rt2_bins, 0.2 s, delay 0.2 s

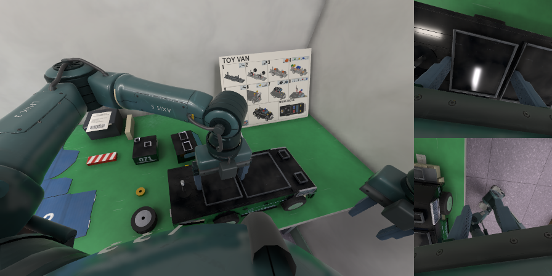R 304 -263 154, 1 0 -100, -66 -76 -1, 42. L 330 48 133, 1 -1 -100, 49 -87 1, 102. Base. Head 16 46. Camera 107 22 511, 67 19 -72, 27 -96 0

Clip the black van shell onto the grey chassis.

0 128 128 128 128 128 128 159 128 128 129 128 128 128 0 128 128 128 128 128
